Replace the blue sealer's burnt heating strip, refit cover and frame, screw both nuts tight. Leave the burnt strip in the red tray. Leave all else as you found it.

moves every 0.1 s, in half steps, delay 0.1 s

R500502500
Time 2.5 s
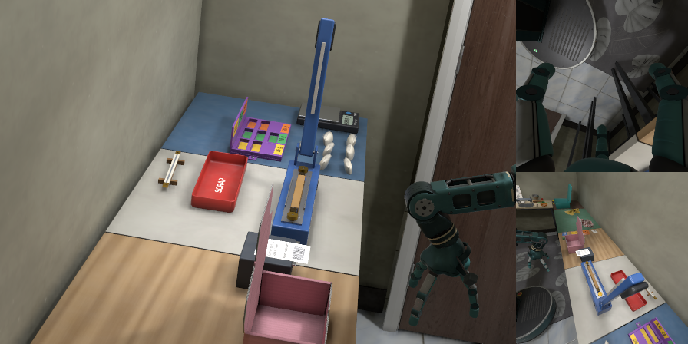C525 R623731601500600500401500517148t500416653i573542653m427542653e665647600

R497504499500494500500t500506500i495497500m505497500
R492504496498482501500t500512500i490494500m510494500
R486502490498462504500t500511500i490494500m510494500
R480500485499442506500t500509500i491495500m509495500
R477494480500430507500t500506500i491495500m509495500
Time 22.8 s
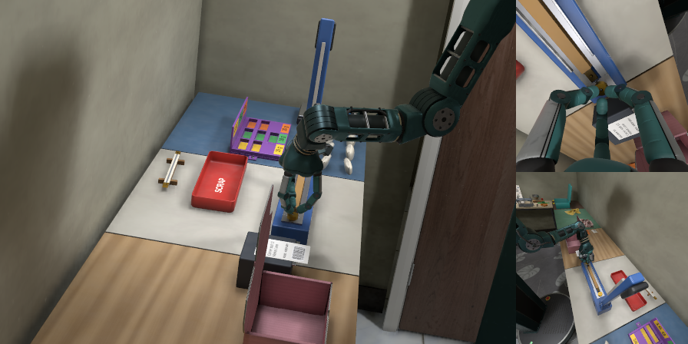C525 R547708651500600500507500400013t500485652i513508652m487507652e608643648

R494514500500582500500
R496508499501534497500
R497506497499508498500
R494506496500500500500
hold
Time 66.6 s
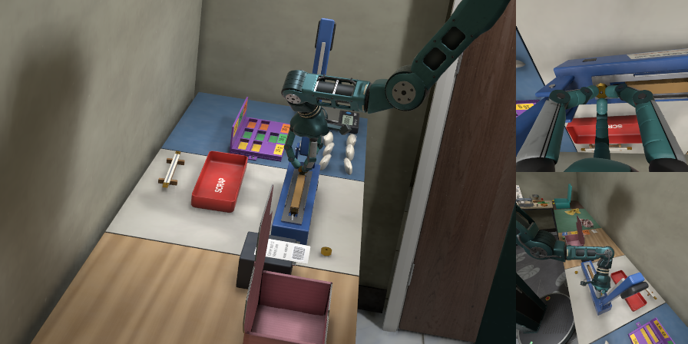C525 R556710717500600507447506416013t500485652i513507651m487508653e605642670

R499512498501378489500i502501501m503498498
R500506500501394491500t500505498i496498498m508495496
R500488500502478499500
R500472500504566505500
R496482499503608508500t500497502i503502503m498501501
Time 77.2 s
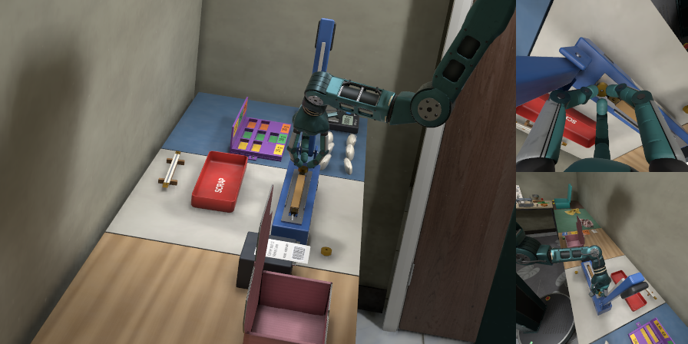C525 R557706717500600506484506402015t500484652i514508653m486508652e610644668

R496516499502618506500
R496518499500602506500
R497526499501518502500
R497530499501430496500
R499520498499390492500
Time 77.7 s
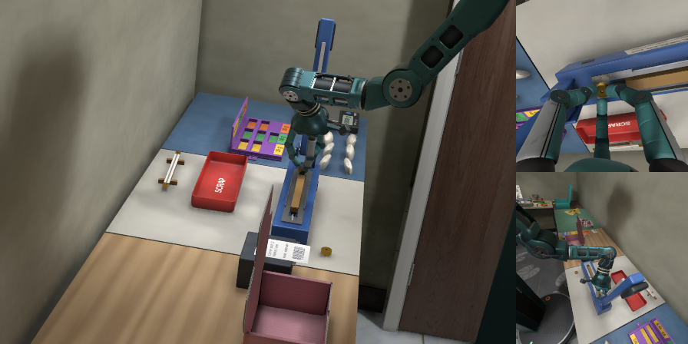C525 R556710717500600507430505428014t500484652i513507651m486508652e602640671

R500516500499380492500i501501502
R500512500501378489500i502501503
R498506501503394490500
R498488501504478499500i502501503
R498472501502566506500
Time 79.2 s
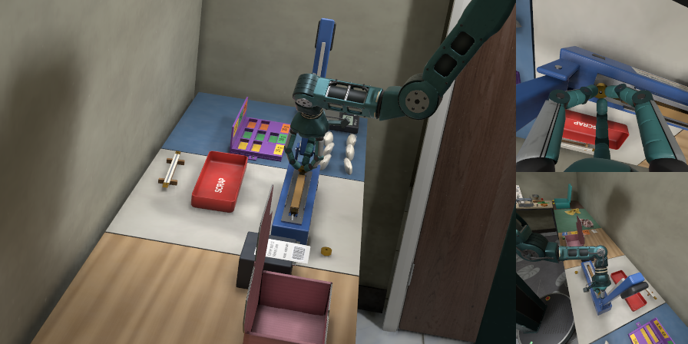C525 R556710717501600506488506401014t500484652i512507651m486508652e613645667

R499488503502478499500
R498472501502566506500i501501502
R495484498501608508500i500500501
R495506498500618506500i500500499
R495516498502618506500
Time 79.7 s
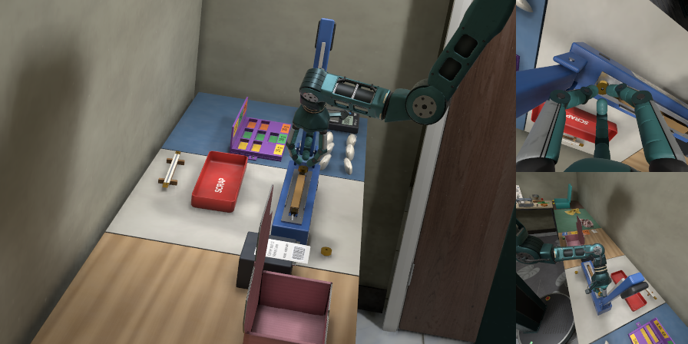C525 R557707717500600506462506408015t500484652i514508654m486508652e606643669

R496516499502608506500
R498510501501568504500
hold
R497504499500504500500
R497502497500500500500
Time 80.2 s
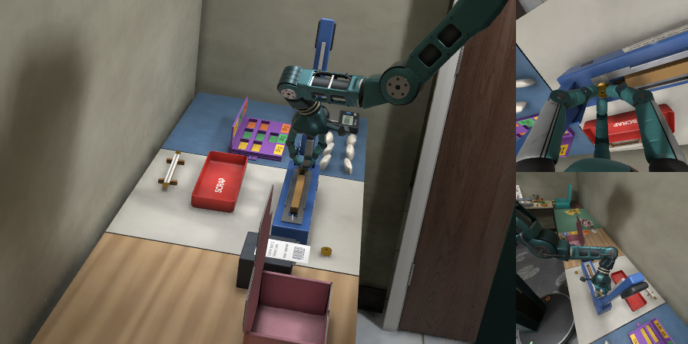C525 R557709717501600507415505448015t500484652i514508652m486508652e597638674

R497504497500490500500
R495518498499450496500
R495530498498406494500
R499520498499386492500i500500501
R499514498501380491500i500500502
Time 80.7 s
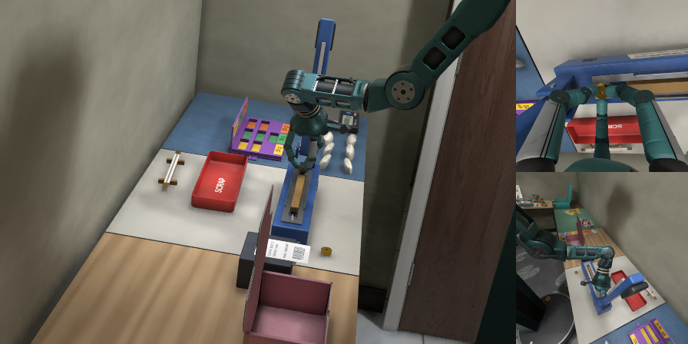C525 R556710717500600506447506415014t500484652i513508651m486508652e605642670

R500512500501380491500
R498506501500398494500i501500502
R498488501502480499500i501500502
R498472501502568506500i501500502
R497484497501608508500i500500501
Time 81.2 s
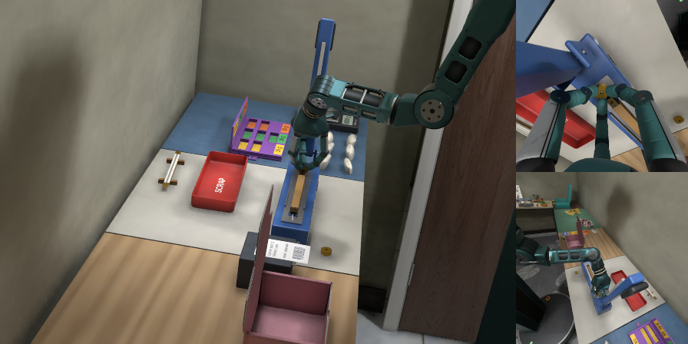C525 R557708717501600507506507400015t500484652i514508653m486508652e614646667

R497508497501618508500i499500499
R495518498500620506500
R496518499500602506500
R498524501500518500500
R499530498498432494500
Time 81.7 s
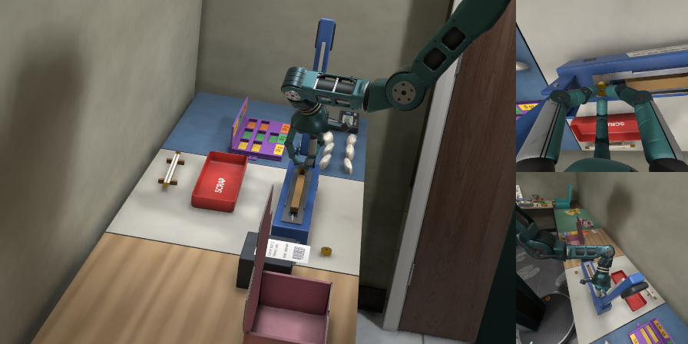C525 R556709717500600507421505438014t500484652i513508652m486508652e599639673

R499522498499390492500
R500516500501380491500
R500512500501378491500i501501502
R498506501502394493500i502501503
R498488501502478499500
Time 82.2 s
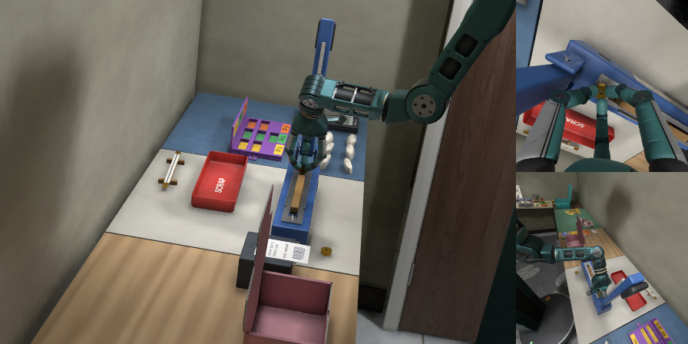C525 R556710717501600506510506401014t500484652i513507651m487508652e616646666

R498472501502568506500
R495484498501608508500
R495506498500616506500i499499499
R496516499500618506500
R496518499502602506500
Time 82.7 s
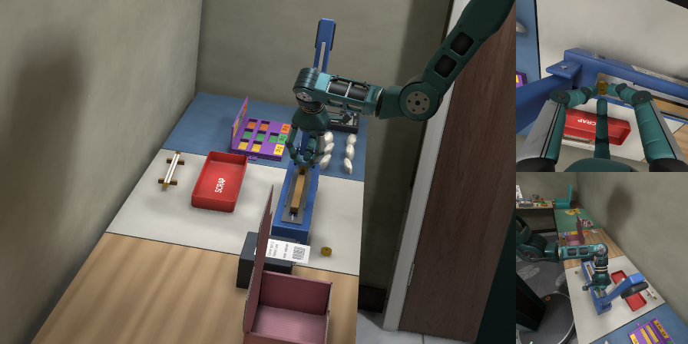C525 R556707717500600506443505418015t500484652i514508653m487508652e602641671

R498526501500518500500
R497530499500430494500
R501522497502390493500
R500516500499380492500
R501514502501378489500
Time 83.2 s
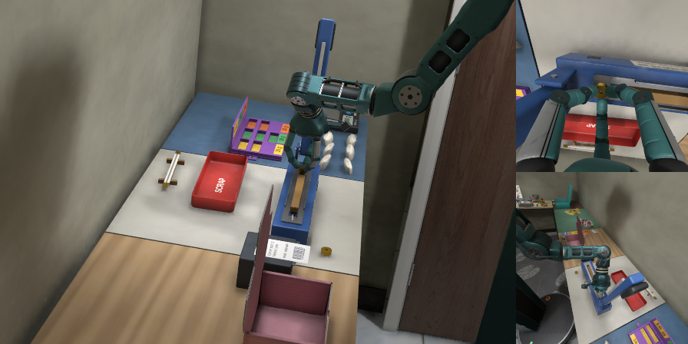C525 R556710717500600506467506406014t500484652i512507651m487508652e609644668

R499506503502394493500t500501500i502501502
R499488503502478499500
R498472501504566505500i502501502
R495484498503608508500i500500501
R495506498501618508500i499500499
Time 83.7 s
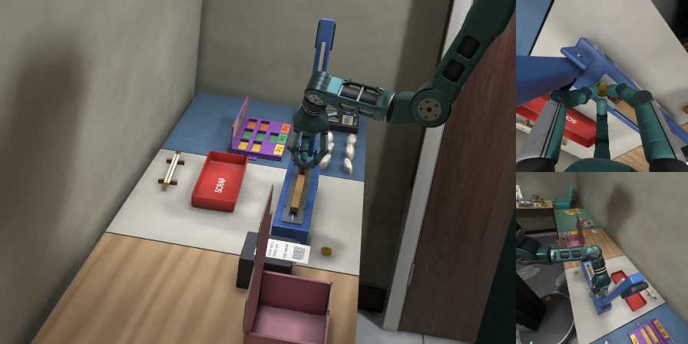C525 R557706717500600507484507401015t500485652i515508653m486508652e610644668

R495516498501618508500
R497520499500602506500
R498526501500518500500
R498528501500430494500
R499520498499390492500
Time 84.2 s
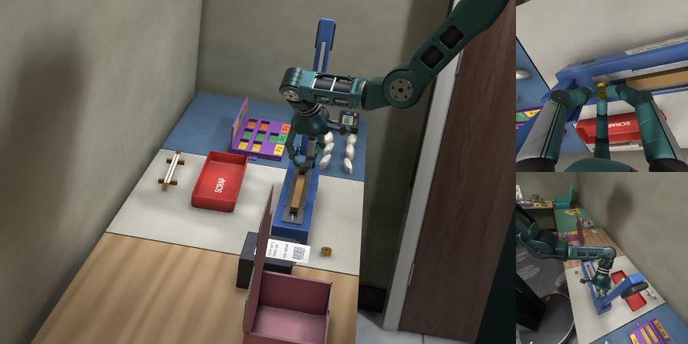C525 R556710717501600506430505428014t500485652i513508651m487508652e602640671

R499516498499380492500i501500502
R497512499501378491500
R498506501502394493500i501501502
R498488501502478499500i501501502
R497472499504566505500i501501502
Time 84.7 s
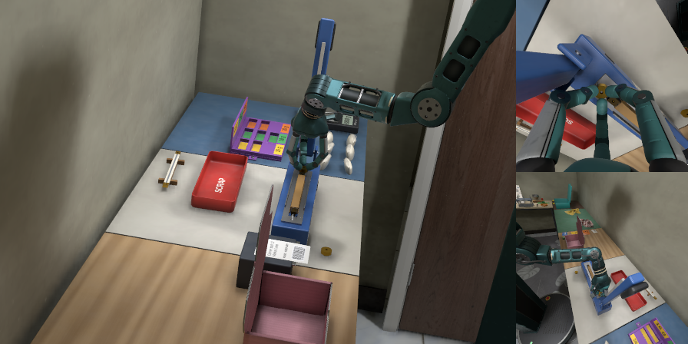C525 R557710717501600506518505402014t500485652i513508652m486508652e616646666

R495484498503606508500
R495506498501616508500i499500499
R496516499500618506500
R498516501500610506500
R498510501501568504500
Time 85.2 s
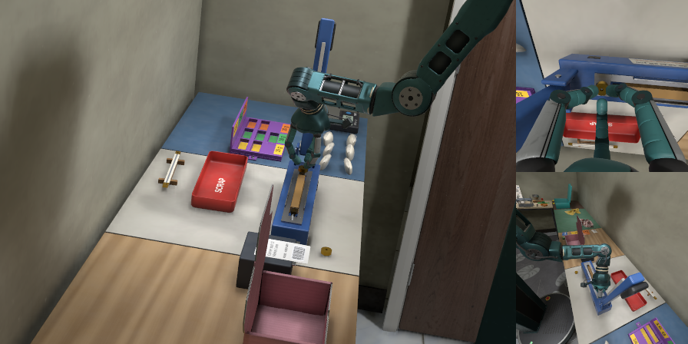C525 R556708717500600507427505432014t500485652i513508652m486508652e599639673

R497506499500524500500
hold
R497502497
hold
hold
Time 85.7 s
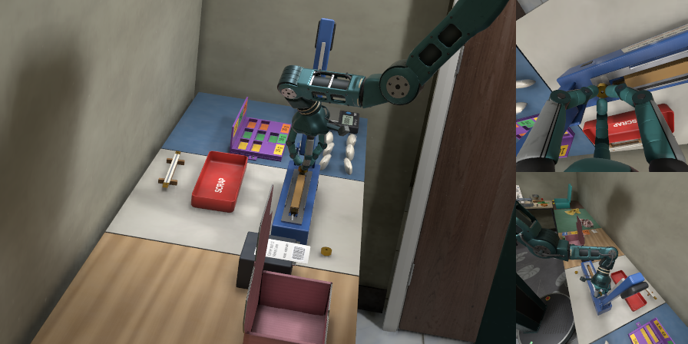C525 R557709717501600507415504448014t500485652i513508652m486508652e597638674

R496518499501450497500
R496530499500402494500
R501524497499384492500i501501502
R502516499501380491500
R503514501501380491500i504502504
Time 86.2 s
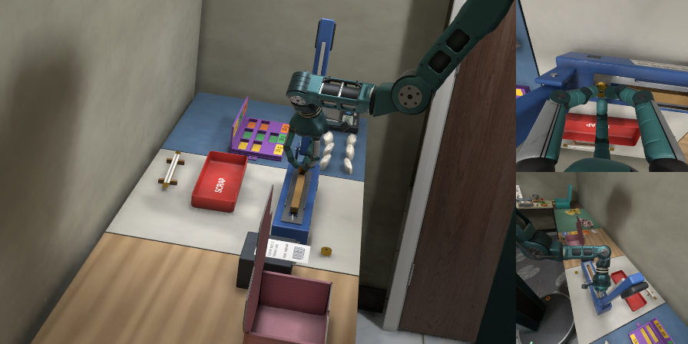C525 R556710717500600506467506406012t500485652i510506649m486508652e609644668

R501508504501398491500i505503504
R501490502501480497500t500499500i506503505
R500474500501566504500i507504505
R495484498503608508500i502501501
R495506498503618508500i499499499
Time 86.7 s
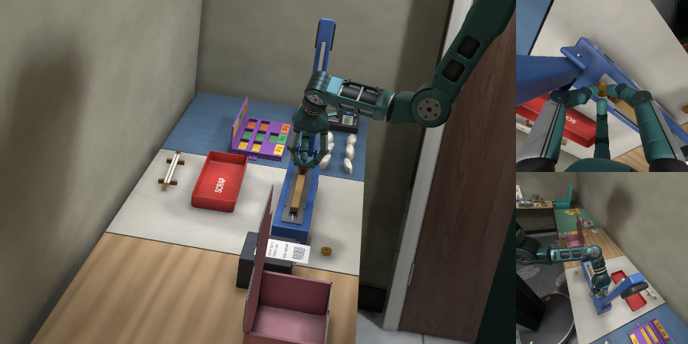C525 R556706718500600506485506401016t500484652i516509655m486508652e610644668

R497518497501618508500i498499498
R497520499500602506500
R498526501500520500500
R498530501500430494500
R499522498499388492500i500500501
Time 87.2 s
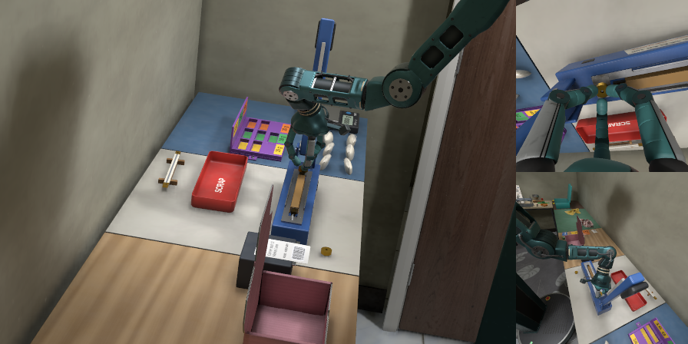C525 R556710717500600506430505428014t500484652i513508651m486508652e602640671

R500516500499380492500
R501512502501380491500t500501500
R499506503502396493500i501501502
R499488503504478499500i501501502
R498472501504566505500i501501502
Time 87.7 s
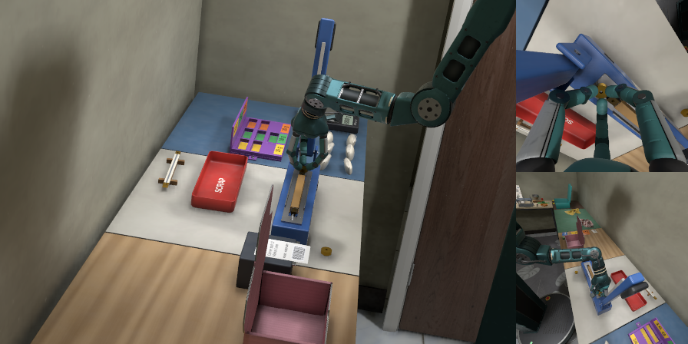C525 R557710717501600506518506402014t500484652i513508652m486508652e616646666

R495482498501606508500
R495506498501616508500i499500499
R496518499500618506500
R496520499500602506500
R497524499500518500500
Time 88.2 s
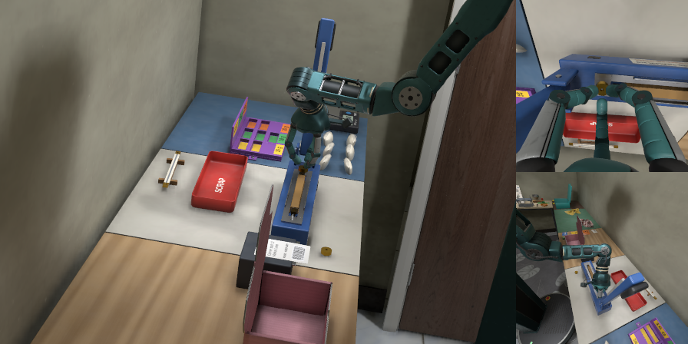C525 R556708717500600507427505432014t500485652i513508652m486508652e599639673

R497530499500430494500
R499522498501390491500i500500501
R500516500501380491500
R501512502499378492500t500500501i501501503
R499506503500396494500
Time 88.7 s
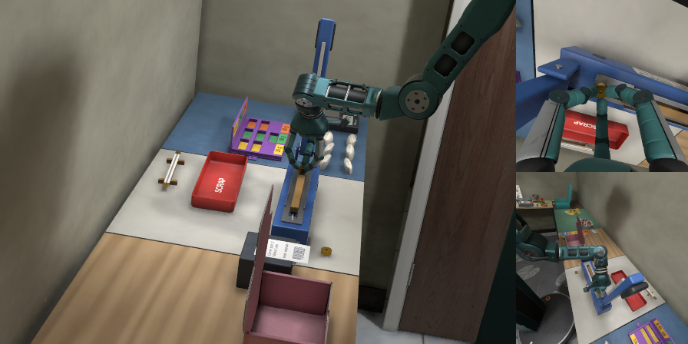C525 R556710717501600506488506401014t500484652i513507651m486508652e613645667

R499488503504478499500
R498474501504566505500
R495484498501606508500
R495506498501616508500i500500499
R495516498500618506500
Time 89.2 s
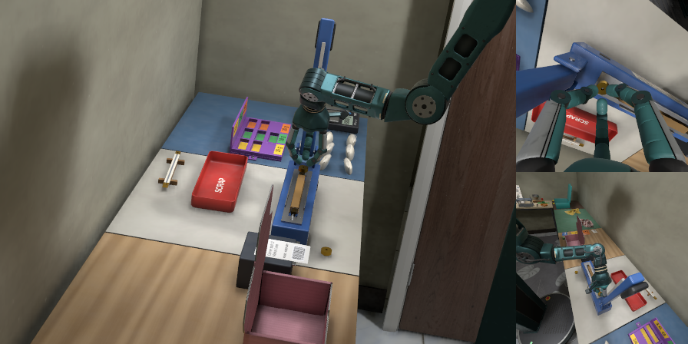C525 R556706717500600506463506407015t500484653i514508654m486508652e606643669

R496518499502602506500
R498524501500520500500
R498530501498430494500
R499522498499388492500i500500501
R501516497502380493500
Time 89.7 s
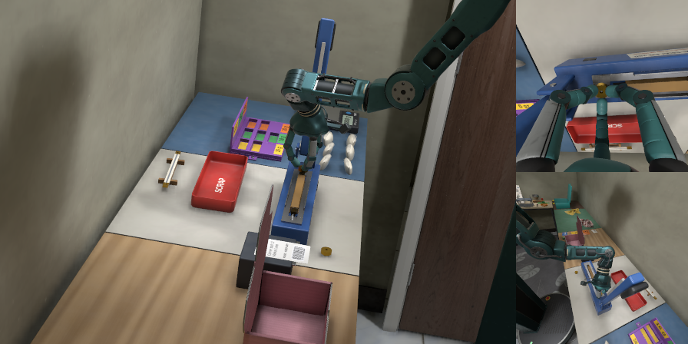C525 R556710717500600506447505415014t500484653i513508651m486508652e605642670

R500512500501380491500
R499506503501396491500t500501499i501501502
R499488503502478499500
R498472501502566506500
R495484498503606508500
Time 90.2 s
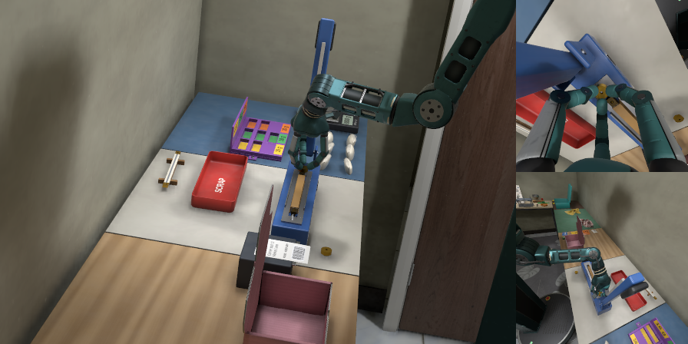C525 R557708717501600506505506400015t500485652i514508653m486508652e613645667

R495506498503616508500
R495516498501618508500i499500499
R496516499500610506500
R498512501501568502500
R498506501500524500500
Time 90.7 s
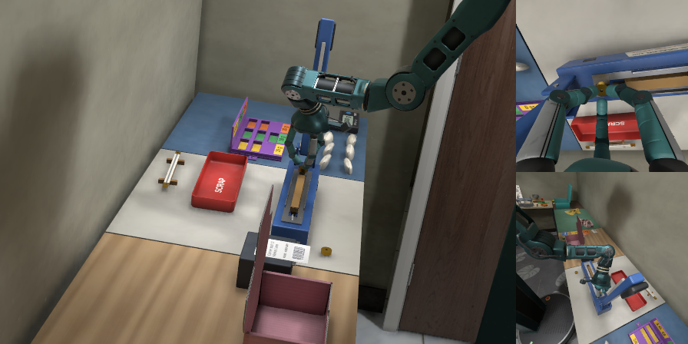C525 R556709717501600507417505445014t500485652i513508652m486508652e597638674

hold
hold
R497516497499450498500
R495528498500400494500
R499524498501382491500t500500501
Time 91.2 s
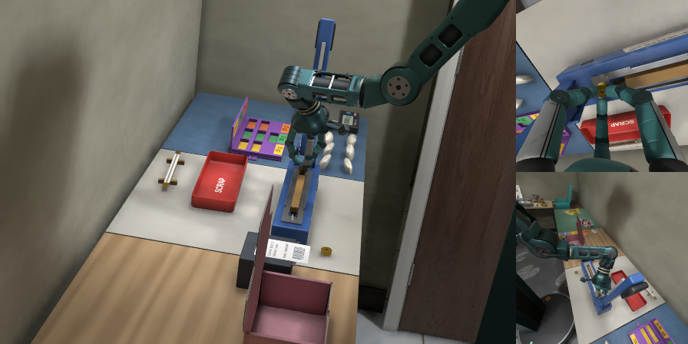C525 R556710717500600506430504429012t500485652i511506650m486508652e602640671

R503516501501380491500i504502504
R503512503501380491500
R501506504501398491500i505503505
R499490503501480497500t500499500i506503505
R500474500502568506500t500499500i507504505
